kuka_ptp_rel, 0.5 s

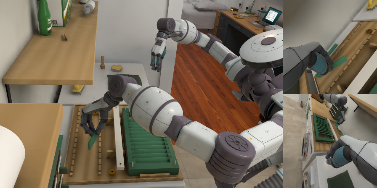R joints 95 90 -34 119 117 -77 -22, 551 -400 188, 0 0 -100, 57 82 0, 0, tips 22 51 153, 33 64 154, 9 63 154. L joints 135 37 -88 90 73 -70 34, 894 105 122, 1 10 -99, -94 34 2, 0, tips 22 -48 153, 29 -68 154, 6 -68 154. Torso joints 271. Base. Camera 873 1059 825, -14 -87 -48, -99 13 7

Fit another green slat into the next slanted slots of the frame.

R: PTP_REL {A1 0.43, A2 -0.16, A3 0.38, A4 -0.13, A5 0.13, A6 -0.54, A7 0.24}
R: GRIP(0.1)
L: PTP_REL {A1 1.81, A2 -5.02, A3 0.53, A4 3.58, A5 8.85, A6 -4.75, A7 -12.92}
L: SET_thumb({thumb_x -1.0, thumb_y 0.0, thumb_z 0.4})
L: SET_index({index_x -0.5, index_y 1.4, index_z -1.1})
L: SET_middle({middle_x 0.3, middle_y -0.6, middle_z 0.9})
SET_torso({t1 -4.1})
